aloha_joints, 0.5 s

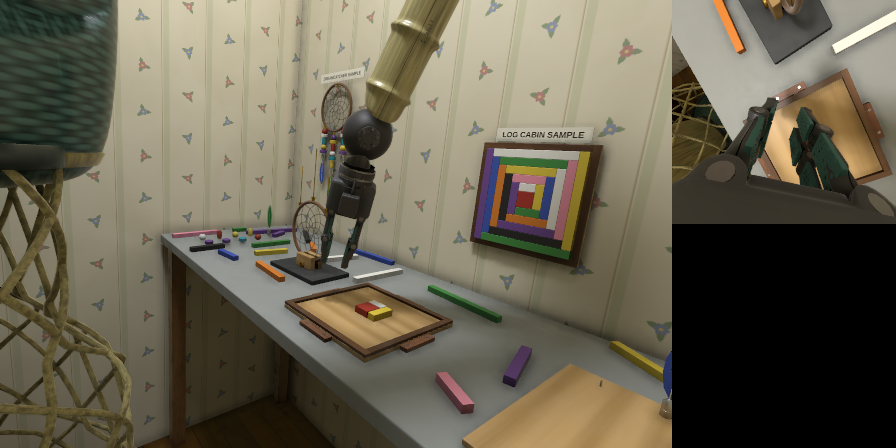R joints 123 31 4 132 33 12 96, 493 -261 105, 7 22 -97, 47 -87 -17, 29. Torso joints 778. Camera -91 -620 289, 83 52 -18, 54 -84 8
[2.148, 0.534, 0.073, 2.296, 0.580, 0.206, 1.674, 0.26, 0.778]

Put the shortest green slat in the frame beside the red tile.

[2.143, 0.263, 0.158, 2.288, 0.387, 0.191, 1.426, 0.26, 0.778]
